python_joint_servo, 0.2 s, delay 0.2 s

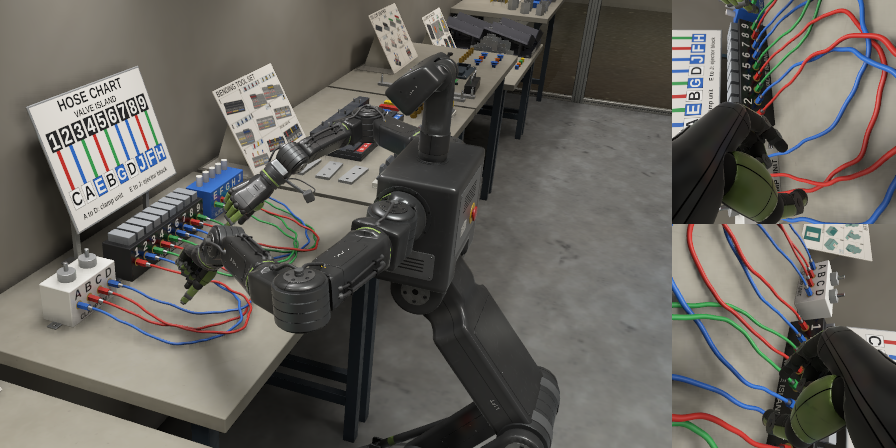R joints 89 40 -95 112 53 -45 1, 520 -47 946, 53 -10 -84, 24 97 3, 21, tips 15 21 124, 15 72 125, 7 43 74, -10 41 66, -21 39 60. L joints 94 84 -101 126 73 -37 -28, 453 297 949, 50 21 -84, -42 91 -2, 27, tips 15 -17 124, 15 -76 125, 6 -43 74, -10 -40 66, -22 -39 60. Torso joints 392. Base. Camera -325 1544 1804, 31 -85 -43, -93 -36 5
right.servo_j([1.547, 0.690, -1.656, 1.959, 0.930, -0.794, 0.018])
right.gripper.move(0.021)
right.move_thumb(0.015, 0.021, 0.124)
right.move_index(0.015, 0.072, 0.125)
right.move_middle(0.007, 0.043, 0.074)
right.move_ring(-0.010, 0.041, 0.066)
right.move_little(-0.021, 0.039, 0.060)
left.servo_j([1.648, 1.472, -1.761, 2.193, 1.273, -0.649, -0.484])
left.gripper.move(0.027)
left.move_thumb(0.015, -0.017, 0.124)
left.move_index(0.015, -0.076, 0.125)
left.move_middle(0.006, -0.043, 0.074)
left.move_ring(-0.010, -0.040, 0.066)
left.move_little(-0.022, -0.039, 0.060)
torso.move(0.392)
base.move(0.000, 0.000, 0.000)

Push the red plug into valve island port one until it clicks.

right.servo_j([1.534, 0.999, -1.642, 2.210, 0.906, -0.847, 0.058])
right.gripper.move(0.025)
right.move_thumb(0.016, 0.019, 0.124)
right.move_index(0.015, 0.075, 0.125)
right.move_ring(-0.010, 0.041, 0.065)
left.servo_j([1.636, 1.591, -1.737, 2.363, 1.167, -0.729, -0.321])
left.gripper.move(0.031)
left.move_thumb(0.015, -0.015, 0.124)
left.move_index(0.015, -0.078, 0.125)
left.move_ring(-0.010, -0.040, 0.065)
left.move_little(-0.021, -0.039, 0.060)
